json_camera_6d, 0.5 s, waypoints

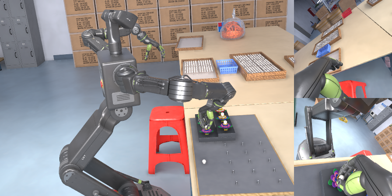R 287 136 1683, 9 93 35, -69 -19 70, 6, tips 18 37 123, 22 59 125, 4 57 125, -12 54 122, -28 56 110. L 50 -264 2284, 9 93 35, -97 16 -17, 96, tips 15 12 123, 21 -106 124, 4 -106 125, -13 -107 122, -28 -104 102. Base. Camera 815, -9 -93 -35
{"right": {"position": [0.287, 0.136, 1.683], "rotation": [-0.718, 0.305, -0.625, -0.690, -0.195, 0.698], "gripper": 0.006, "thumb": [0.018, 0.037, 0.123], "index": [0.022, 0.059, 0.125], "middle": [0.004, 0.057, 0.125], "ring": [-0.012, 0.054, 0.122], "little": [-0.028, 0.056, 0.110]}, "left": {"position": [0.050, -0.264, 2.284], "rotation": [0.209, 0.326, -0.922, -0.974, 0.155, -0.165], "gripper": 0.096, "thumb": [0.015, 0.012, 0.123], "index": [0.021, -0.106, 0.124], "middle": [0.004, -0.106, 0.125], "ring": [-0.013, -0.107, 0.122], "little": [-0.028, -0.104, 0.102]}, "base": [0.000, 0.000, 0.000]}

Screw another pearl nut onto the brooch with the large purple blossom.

{"right": {"position": [0.288, 0.136, 1.683], "rotation": [-0.446, 0.346, -0.825, -0.891, -0.086, 0.446], "gripper": 0.000, "thumb": [0.013, 0.055, 0.116], "index": [0.020, 0.044, 0.119], "middle": [0.005, 0.051, 0.122], "ring": [-0.012, 0.053, 0.122], "little": [-0.028, 0.055, 0.110]}, "left": {"position": [0.051, -0.264, 2.285], "rotation": [0.209, 0.327, -0.922, -0.974, 0.155, -0.165], "gripper": 0.096, "thumb": [0.015, 0.012, 0.123], "index": [0.021, -0.106, 0.124], "middle": [0.004, -0.106, 0.125], "ring": [-0.013, -0.107, 0.122], "little": [-0.028, -0.104, 0.102]}, "base": [0.000, 0.000, 0.000]}
